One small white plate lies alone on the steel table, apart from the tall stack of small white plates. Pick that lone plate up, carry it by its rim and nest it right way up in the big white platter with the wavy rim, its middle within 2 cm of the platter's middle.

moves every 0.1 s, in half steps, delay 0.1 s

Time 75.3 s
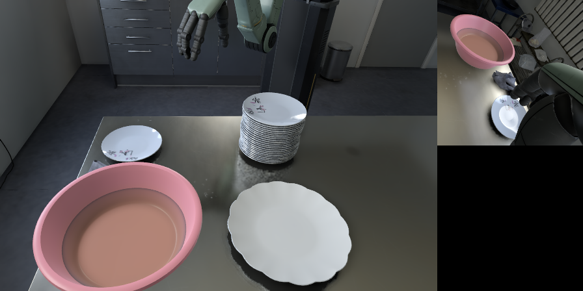C538 R492575452500600500434500425115t519487648i527625649m505626650r484626645e538588518

hold
R494504497500504497500t500503501i500496501m500496500r500496500
R485508492499510493500t500507501i500493501m500493500r500493500
R474516486498518489500t500510501i500490501m500490500r500490500
R464520481499526484500t500511500i500490500m500489500r500489500
R458524481498532483500t500511500i500490500m500489500r500489500
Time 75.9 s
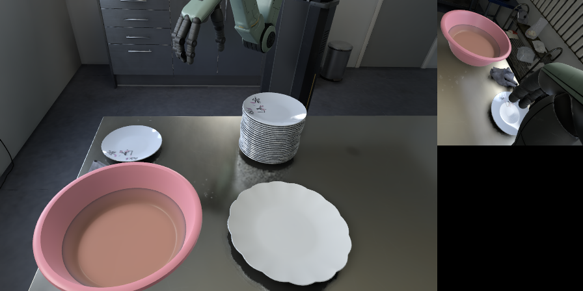C538 R488578450507600499427504432102t520496649i527616650m505617650r484618645e536587517

R457526482498532483500t500511500i500490500m500489500r500489500
R455526484498532483500t500511500i500490500m500489500r500489500
R454524485499534484500t500511500i500490500m500489500r500489500
R454524485498534486500t500511500i500490500m500489500r500489500
R454526488498534486500t500510500i500490500m500489500r500489500
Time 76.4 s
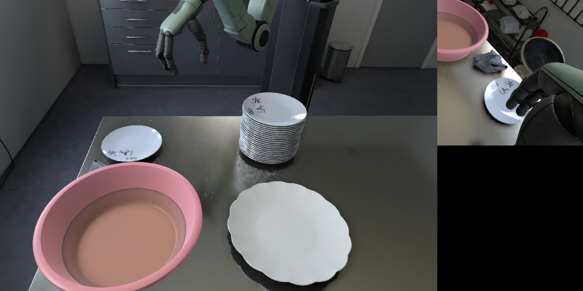C538 R476585444523597493411518458069t520512649i527600650m505600650r484600645e530584512

R454526491498534486500t500510500i500489500m500488500r500489500
R454526494499534487500t500509500i500489500m500488500r500489500
R454528494499534487500t500509500i500489500m500489500r500489500
R455528495499534487500t500509500i500489500m500489500r500489500
R452528498501534489500t500510500i500493500m500495500r500495500
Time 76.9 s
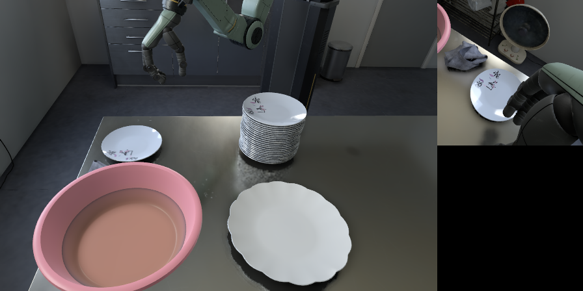C538 R464592442533593483406532488038t520526649i527583650m505582650r484583646e523581509

R453528499501534489500t500509500i500494500m500495500r500495500
R453528502501536489500t501509498i500492498m500496499
R455530504501536489500t500500499i500498500m500498500r500498500
R456530505500536492500t500499500i500499500r500499500
R456530508500536492500t500509498i500496499m500498499
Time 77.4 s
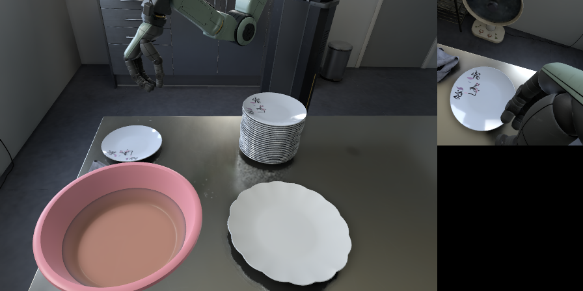C538 R451600441537588472412543520019t520537648i527574650m505575650r484577646e516578506

R456532508502536490500t500499501i500501500m500501500
R456532511503536492500t500501500i500500499m500499500
R457534515503536492500t499495502i500504501m500501501
R458534516503536492500
R460536518505536493500t500499500
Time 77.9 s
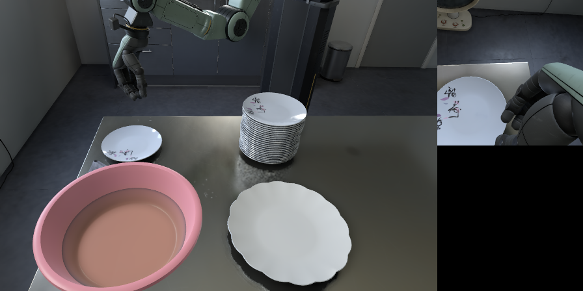C538 R439610444534586461428550549019t520537649i527575650m505575650r484576646e509574505

R462538518505536493500
R464542520505536493500
R464544522505536493500
R469550523503534494500
R475556523504530496500
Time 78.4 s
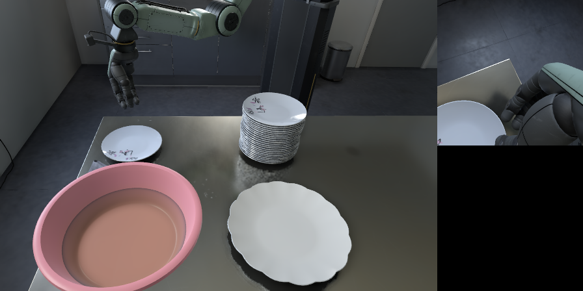C538 R428621449526585454453552571020t520536648i527576650m505576650r484576646e502569504

R484552518504522496500
R494540508503514500500
R500524503501506501500
hold
R500500500
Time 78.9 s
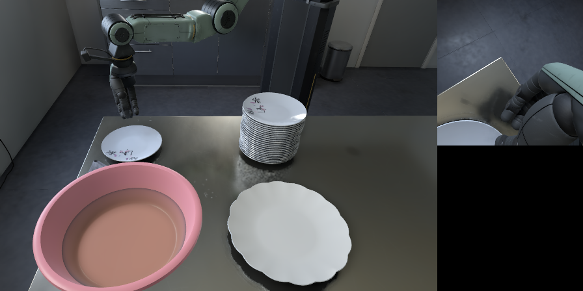C538 R425632452521586453466552578020t520536648i527576650m505576650r484576646e499567504

hold
hold
R499502499
R496504496
R496504493
R497506494
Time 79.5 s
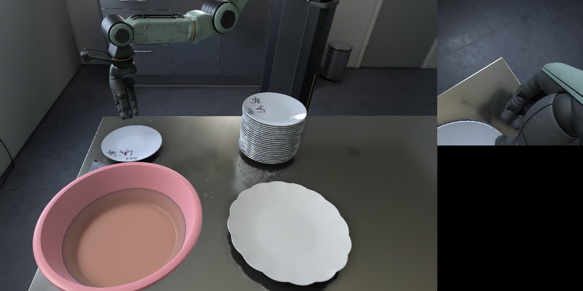C538 R424633452521586453466552578020t520536648i527576650m505576650r484576646e499567504

R496508496
R496508496
R495506494
R496506493
R496506493
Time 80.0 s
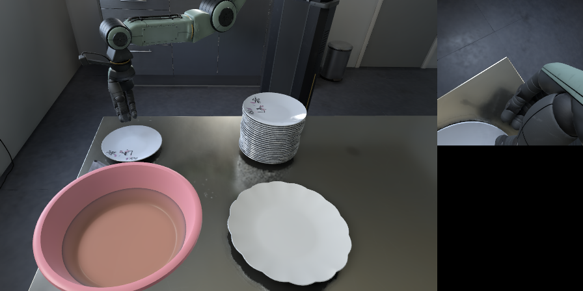C538 R423635450521586453466552578020t520536648i527576650m505576650r484576646e497565503

R496506496
R497508497
R499510499
R500510500
R500510500
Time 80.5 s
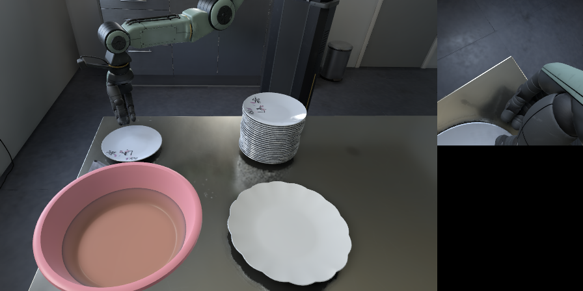C538 R422637449521586453466552578020t520536648i527576650m505576650r484576646e496563501

R500510500
R500510500
R500510500
R500510500
R500510500
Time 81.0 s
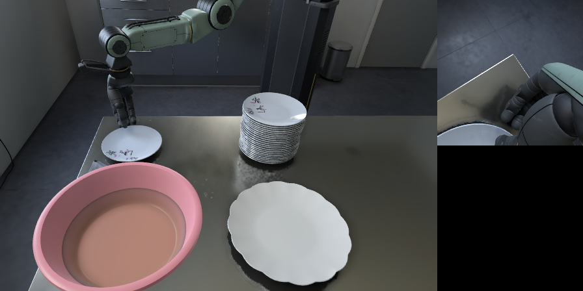C538 R422640449521586453466552578020t520536648i527576650m505576650r484576646e496563501

R500510500
R500510500
R500510500
R501514499
R501500499m500502500
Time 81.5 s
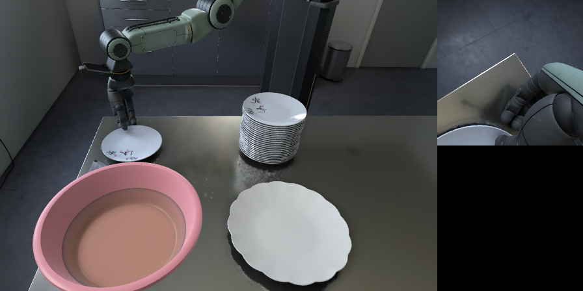C538 R422642449520586453465551578019t520536648i527574650m505574649r484576646e495562501

Ri500503501m500504501
hold
Rm500501500
hold
R500502500i501502500
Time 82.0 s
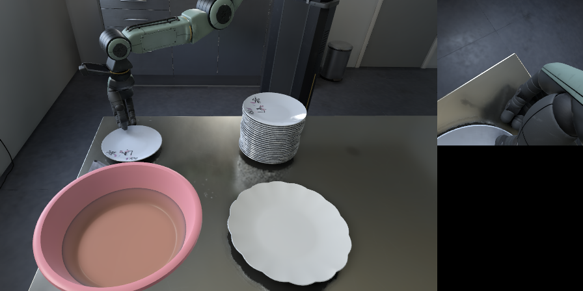C538 R422641449520586453465551579020t520537648i527575650m505576650r484576646e496563501

R502502496m500501501
R506502486
R509502481i500502500
R511504479
R508504485
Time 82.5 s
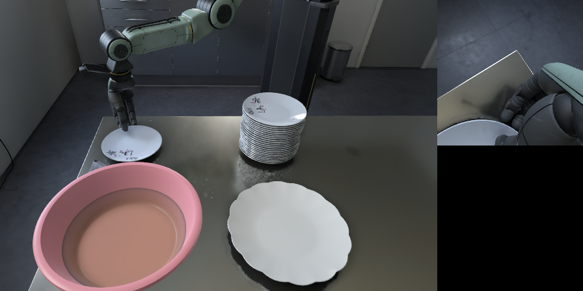C538 R423641447520586453465551579021t520537648i528576650m505576650r484576646e496562500

R503502492
hold
hold
Ri499500501
R503504497500500500500t500502501i500498501m500499500r500496500
R503504494504500502500t500504500i500496500
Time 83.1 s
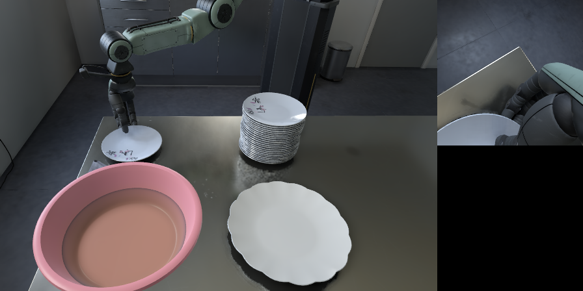C538 R424641445520586453465551579021t520537648i527576650m505576650r484576646e496562499

R503506494507500502500t500501500i500499500r500496500
R503504494507500502500t500506498i500497499m500498499r500496500
R503504494506500503500t501513496i500494498m500496499
R505504493506500503500t502520493i500490496m500494498
R503500492t502517493i499490496m500495498
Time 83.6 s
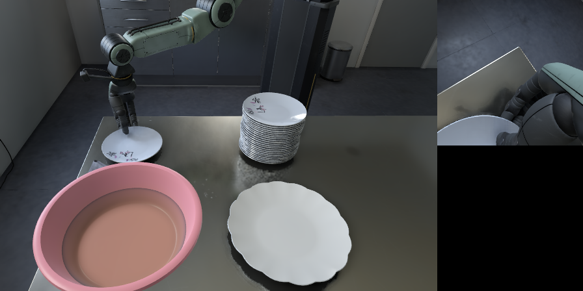C538 R425642444518589458464546581010t520543647i527571649m505573649r484571646e496560496

R502500493t501512496i499491497m500495498r500495498
R502500496t501510497
hold
Rt501509497
Rt501507498i500493498m500497499r501497499
